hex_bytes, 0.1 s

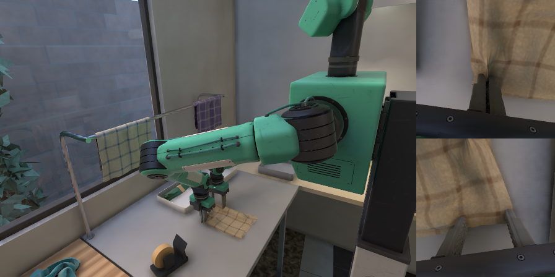R 15 714 992, 2 100 -4, -82 4 57, 55. L -57 715 884, 2 100 3, 81 0 -58, 2. Base. Camera 730, -2 34 94, 100 5 0

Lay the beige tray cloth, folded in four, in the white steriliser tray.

80380D7F4809805815863800800800800800800FCE800800800
